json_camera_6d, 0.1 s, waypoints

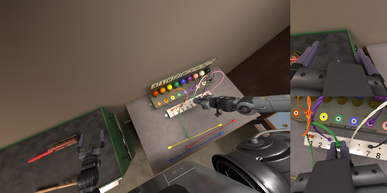R 368 30 748, -38 -6 92, 72 -65 26, 13. L -304 222 598, -27 -66 70, 96 -14 25, 94. Base. Head -25 68. Camera 888, 0 -37 -93
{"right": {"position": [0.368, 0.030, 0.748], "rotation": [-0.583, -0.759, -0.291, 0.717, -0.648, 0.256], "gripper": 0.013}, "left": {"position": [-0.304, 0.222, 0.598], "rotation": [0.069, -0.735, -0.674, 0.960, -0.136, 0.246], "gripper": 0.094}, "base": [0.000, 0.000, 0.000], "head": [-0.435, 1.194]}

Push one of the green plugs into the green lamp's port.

{"right": {"position": [0.324, 0.004, 0.783], "rotation": [-0.424, -0.811, -0.404, 0.822, -0.532, 0.205], "gripper": 0.000}, "left": {"position": [-0.304, 0.222, 0.598], "rotation": [0.063, -0.739, -0.670, 0.961, -0.136, 0.241], "gripper": 0.094}, "base": [0.000, 0.000, 0.000], "head": [-0.433, 1.194]}
